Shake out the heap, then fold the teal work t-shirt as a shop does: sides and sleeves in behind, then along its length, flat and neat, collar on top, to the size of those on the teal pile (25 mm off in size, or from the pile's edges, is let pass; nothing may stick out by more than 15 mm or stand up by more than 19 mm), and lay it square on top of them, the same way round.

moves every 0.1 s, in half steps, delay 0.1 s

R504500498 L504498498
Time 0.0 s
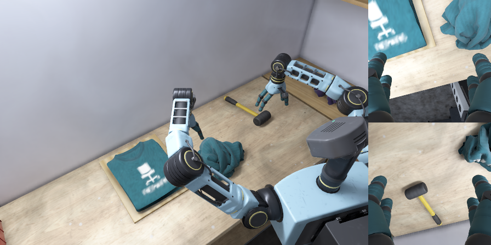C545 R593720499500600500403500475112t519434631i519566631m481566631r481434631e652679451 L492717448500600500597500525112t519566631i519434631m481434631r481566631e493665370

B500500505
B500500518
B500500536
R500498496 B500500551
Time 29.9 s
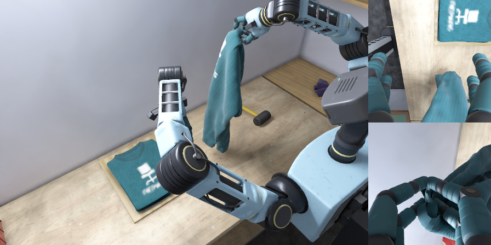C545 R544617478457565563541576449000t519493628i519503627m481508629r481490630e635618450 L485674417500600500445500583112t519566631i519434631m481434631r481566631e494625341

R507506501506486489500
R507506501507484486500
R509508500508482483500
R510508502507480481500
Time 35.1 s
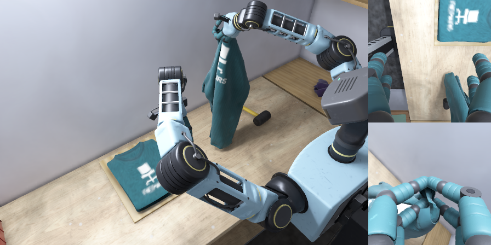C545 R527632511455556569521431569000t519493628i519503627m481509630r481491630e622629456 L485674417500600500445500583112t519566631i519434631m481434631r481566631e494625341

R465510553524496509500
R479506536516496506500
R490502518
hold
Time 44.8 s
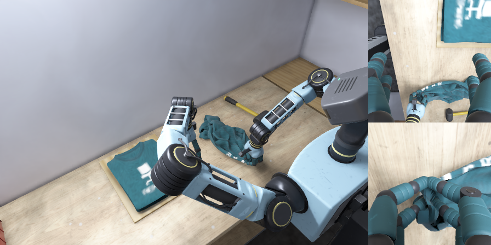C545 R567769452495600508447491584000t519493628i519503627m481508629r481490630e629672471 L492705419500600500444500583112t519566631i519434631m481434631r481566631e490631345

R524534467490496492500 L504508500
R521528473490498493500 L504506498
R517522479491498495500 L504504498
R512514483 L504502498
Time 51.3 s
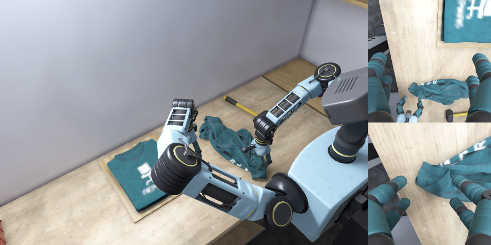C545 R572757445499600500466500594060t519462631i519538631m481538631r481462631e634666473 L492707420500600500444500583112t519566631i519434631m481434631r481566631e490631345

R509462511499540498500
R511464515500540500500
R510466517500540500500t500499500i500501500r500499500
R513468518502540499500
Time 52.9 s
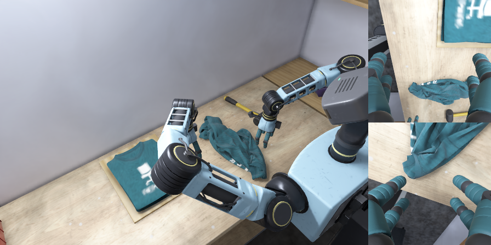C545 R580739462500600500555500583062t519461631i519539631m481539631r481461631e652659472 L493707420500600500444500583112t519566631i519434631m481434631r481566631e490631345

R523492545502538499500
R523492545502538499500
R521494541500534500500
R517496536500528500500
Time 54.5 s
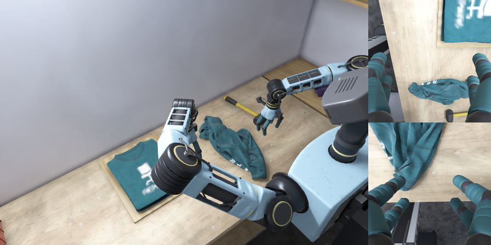C545 R587737477500600500583500556063t519460631i519539631m481539631r481461631e660659471 L493707420500600500444500583112t519566631i519434631m481434631r481566631e490631345

hold
hold
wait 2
B501499500
B502498500
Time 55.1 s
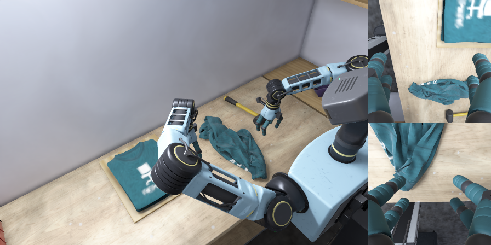C545 R586737476500600500583500556063t519460631i519539631m481539631r481461631e659659471 L493707420500600500444500583112t519566631i519434631m481434631r481566631e490631345

B503496500
B504495500
B505494500
B506494500
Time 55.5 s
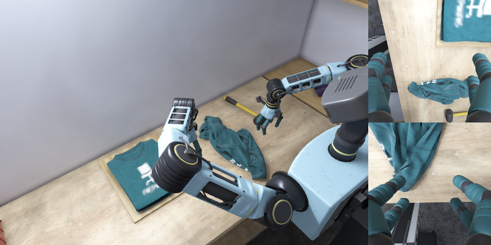C545 R587737478500600500583500556063t519460631i519539631m481539631r481461631e660659473 L493707421500600500444500583112t519566631i519434631m481434631r481566631e491631347

B506493500
B507493500
B507492500
B507492500
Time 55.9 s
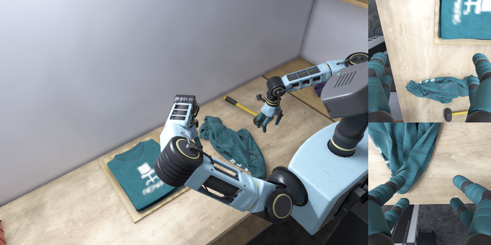C545 R588737482500600500583500556063t519460631i519539631m481539631r481461631e661659477 L494707425500600500444500583112t519566631i519434631m481434631r481566631e491631351

B507492500
R504498498 B507492500
B506493500
B505494500
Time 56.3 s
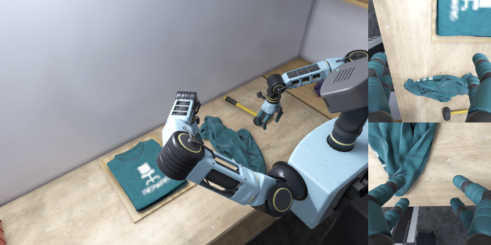C545 R589737486500600500583500556063t519460631i519539631m481539631r481461631e662659481 L495707430500600500444500583112t519566631i519434631m481434631r481566631e493631355

B505495500
B504495500
B503496500
B502497500
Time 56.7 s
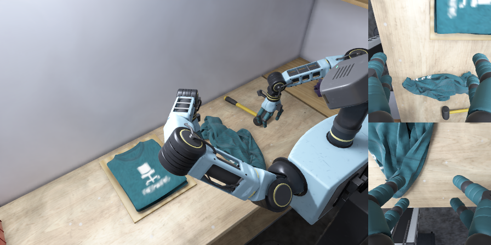C545 R590737489500600500583500556063t519460631i519539631m481539631r481461631e663659484 L496707432500600500444500583112t519566631i519434631m481434631r481566631e493631358

hold
hold
hold
hold
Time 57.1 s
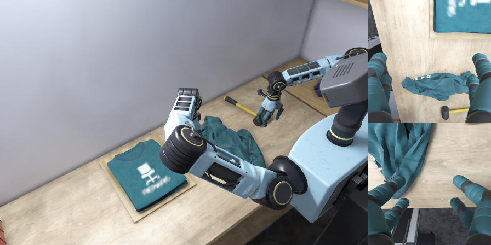C545 R590737490500600500583500556063t519460631i519539631m481539631r481461631e663659485 L496707434500600500444500583112t519566631i519434631m481434631r481566631e494631359

hold
hold
hold
hold
hold
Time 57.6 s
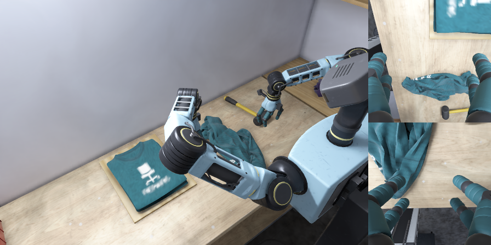C545 R590737490500600500583500556063t519460631i519539631m481539631r481461631e663659485 L496707433500600500444500583112t519566631i519434631m481434631r481566631e494631359

hold
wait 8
L504500500500502500500
L508504503500506500500t500499500i500501500m500501500r500499500
L514510511500512500500t500495501i500507502m500507502r500493502e495512518
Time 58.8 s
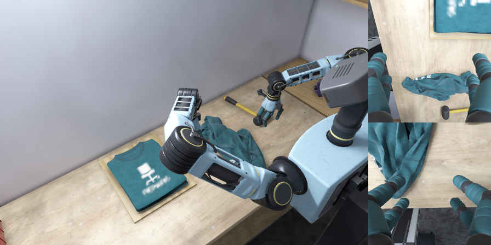C545 R590737490500600500583500556063t519460631i519539631m481539631r481461631e663659485 L497707433500600500445500583112t519566631i519434631m481434631r481566631e494631359

L519516518500520500500t500497500i500503500m500503500r500497500e491520524
L528522527500528500500t500495502i500509503m500509503r500491503e492522535
L535528532500534500500t500498499i500502499m500502499r500498499
L540532539502540499500t500494501i500508502m500508502r500492502
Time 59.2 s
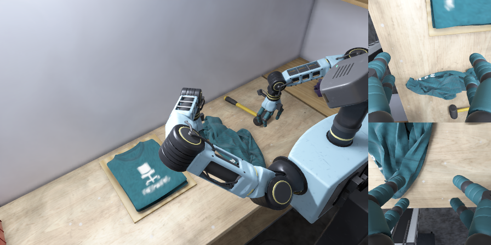C545 R590737490500600500583500556063t519460631i519539631m481539631r481461631e663659485 L500710437500600500455500589105t519561632i519440633m481440633r481560633e493634363

L543534540502542499500t500499499i500500498m500500498r500500498
L543534542502544499500t500497501i500504501m500504501r500496501
L543534542502544499500t500490502i500515502m500515502r500485502
L543534542502544499500t500499500i500501500m500501500r500499500e503532554
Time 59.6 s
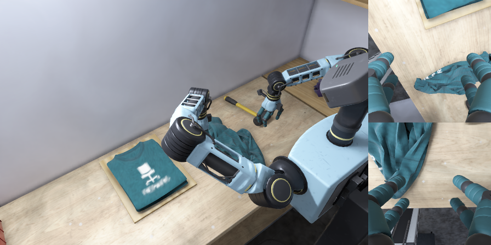C545 R590737490500600500583500556063t519460631i519539631m481539631r481461631e663659485 L507715444500600500478500597097t519558632i519444633m481444633r481556633e494635371

L543534542502544499500t500494501i500510501m500510501r500490501e492556550
L542534538502542499500t500502498i500495497m500495497r500505497e482578543
L530526528502530499500e486566531
Lt500498500i500504500m500504500r500496500
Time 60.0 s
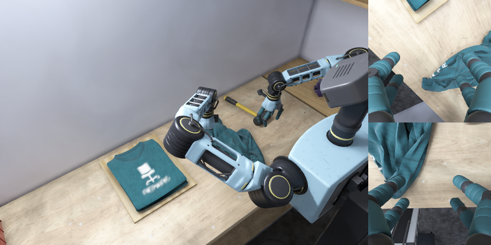C545 R590737490500600500583500556063t519460631i519539631m481539631r481461631e663659485 L514721451500600499503501600086t519553632i519450633m481450633r481550633e494643380

Lt500485501i500523500m500523500r500477500
Lt500498500i500504500m500504500r500496500
Lt500505498i500492498m500492498r500508498
Li500485498m500485498r500515498
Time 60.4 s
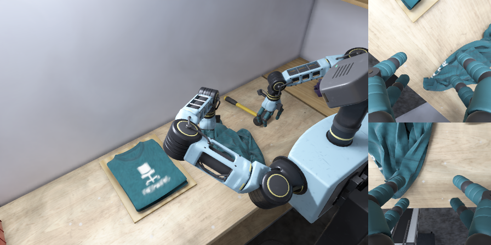C545 R590737490500600500583500556063t519460631i519539631m481539631r481461631e663659485 L515722452500600500507500600071t519547633i519459633m481459633r481541633e493647381

Lt500505499
hold
hold
L498500496
hold
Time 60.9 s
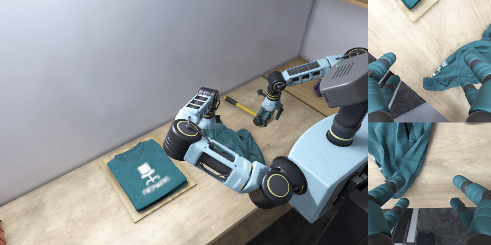C545 R590737490500600500583500556063t519460631i519539631m481539631r481461631e663659485 L515723452500600500507500600091t519554631i519447631m481447631r481553631e493647381

hold
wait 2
L501498497
L495496494501500502500
L483492488
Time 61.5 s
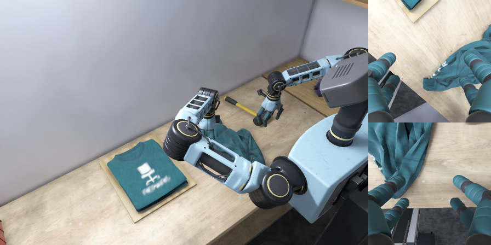C545 R590737490500600500583500556063t519460631i519539631m481539631r481461631e663659485 L515723452500600500507500600091t519554631i519446631m481446631r481554631e492648381

L467486480500498504500e498484481
L451480470501494506500e497472470
L440472459500492509500e499464459
L428466449502490508500e497460446
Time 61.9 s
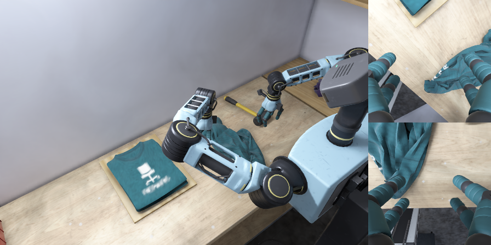C545 R590737490500600500583500556063t519460631i519539631m481539631r481461631e663659485 L510721450498600500506500600091t519554631i519446631m481446631r481554631e492645378

L421460437502488508500e499458435
L415458425503484505500e501458420
L416456413503482503500e502462409
L420458407507484501500e506468398
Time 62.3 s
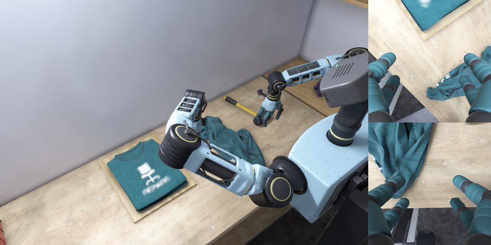C545 R590737490500600500583500556063t519460631i519539631m481539631r481461631e663659485 L497715441494600502499498600091t519554631i519446631m481446631r481554631e491638367

L428462401511498499500e507478387
L438472403516526506500e509498375
L453484416520568515500e506524370
L474496439524606529500e504552375
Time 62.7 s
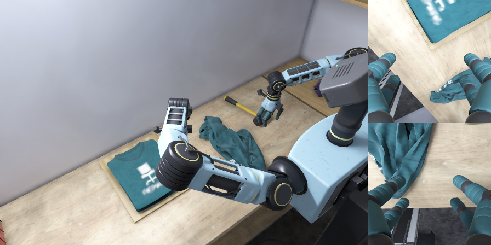C545 R590737490500600500583500556063t519460631i519539631m481539631r481461631e663659485 L484709426494599508497491600091t519554631i519446631m481446631r481554631e492635347

L499502470528632542500e503574386
L531502501533646553500e501596401
L555498530539644557500e497620422
L557504548543610537500e491644451
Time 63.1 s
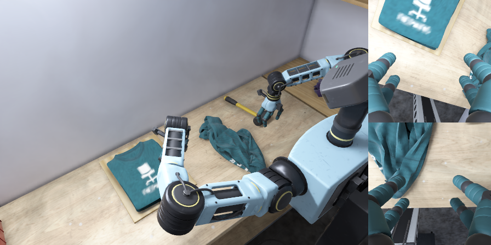C545 R590737490500600500583500556063t519460631i519539631m481539631r481461631e663659485 L481709419488594532562482577091t519554631i519446631m481446631r481554631e492646326

L540528559542552496500e485660487
L532560569530502451500e483666525
L548582586514482421500e481660568
L582588607500484414500e479638608
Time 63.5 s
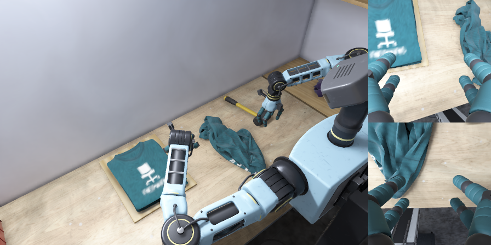C545 R590737490500600500583500556063t519460631i519539631m481539631r481461631e663659485 L488712428501583556588473539091t519554631i519446631m481446631r481554631e490671321

L622580622487496420500e481608641
L653568628477508436500e485574663
L672554621469516452500e491538678
L675546604464522470500e502508682
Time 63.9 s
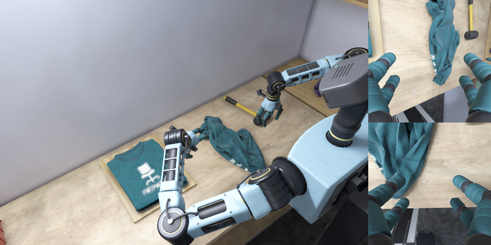C545 R590737490500600500583499556063t519460631i519539631m481539631r481461631e663659485 L506726447536577553565439545091t519554631i519446631m481446631r481554631e487692342

L664540583461524487500e511478678
L641538563460524505500e522456668
L609536547461522520500e531436655
L577534533462516533500e540422640
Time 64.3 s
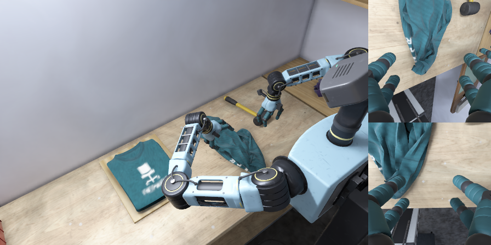C545 R590737490500600500583500556063t519460631i519539631m481539631r481461631e663659485 L534734463551581530565441549091t519554631i519446631m481446631r481554631e489691371

L545528526468512541500e545412622
L514522522473506546500e549410601
L491514519478502548500e552416584
Re498498501 L475504518484498547500e551424569
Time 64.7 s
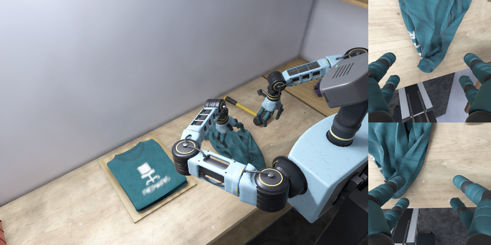C545 R590737490500600500583500556063t519460631i519539631m481539631r481461631e663659485 L544740468535593508579466552091t519554631i519446631m481446631r481554631e496677392

L465496516490498544500e547436553
L463492515493496538500e540446539
L466490511496496530500e534458531
L476490509499496522500e528466522
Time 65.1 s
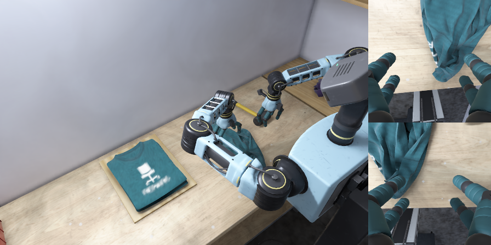C545 R590737490500600500583500556063t519460631i519539631m481539631r481461631e663658485 L539740471510599501583491554091t519554631i519446631m481446631r481554631e503666402

L485492505500498513500
hold
hold
hold
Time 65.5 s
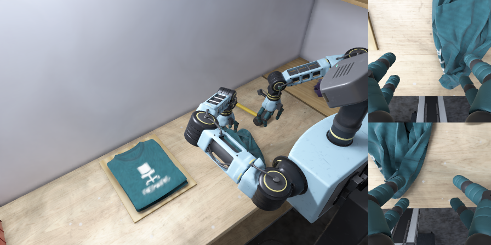C545 R590737490500600500583500556063t519460631i519539631m481539631r481461631e663659485 L535739472500600500583500556091t519554631i519446631m481446631r481554631e507661404

hold
hold
R498508496500502500500t500501500
R495518494500506500500i500499500m500499500r500501500
R490540492500512500500t500505500i500493500m500492500r500507500
